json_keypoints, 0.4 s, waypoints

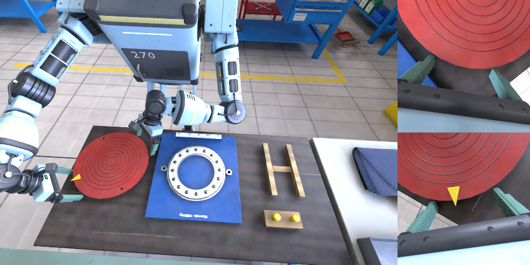R 582 -253 21, -28 33 -90, 76 65 1, 110. L 388 -32 22, 28 -32 -91, -75 -66 1, 110. Base. Camera 773 209 670, -57 -2 -82, -6 100 2
{"right": {"points": [615.5, -292.6, 129.3, 533.0, -295.5, 20.6, 631.4, -210.6, 21.3]}, "left": {"points": [354.7, 7.0, 130.9, 339.3, -74.7, 22.8, 436.4, 11.4, 21.8]}, "base": [0.0, 0.0, 0.000]}

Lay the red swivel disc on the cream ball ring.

{"right": {"points": [603.1, -278.9, 129.9, 520.6, -281.7, 21.2, 619.1, -196.8, 22.0]}, "left": {"points": [366.8, -6.3, 132.0, 351.6, -88.1, 23.9, 448.6, -2.0, 22.9]}, "base": [-0.1, 0.0, 0.000]}
